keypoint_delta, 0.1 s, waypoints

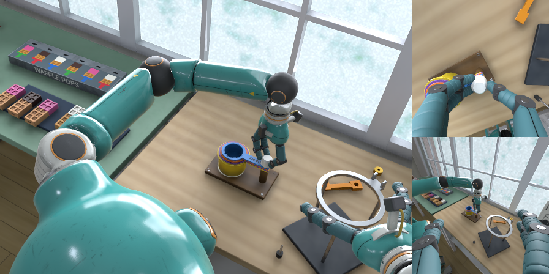R 263 579 437, -10 37 92, 98 -11 15, 126, tips 0 -75 146, 12 74 147, -12 74 147. L 205 885 801, 1 100 -1, 49 -1 -87, 19, tips 0 19 145, 12 -17 146, -12 -18 146. Base. Camera 988, 4 71 70, 100 -5 0

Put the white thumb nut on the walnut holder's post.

R500500500499501500499500501 L499502499482500509515500490t500487495i500509497m500510497 B500500500
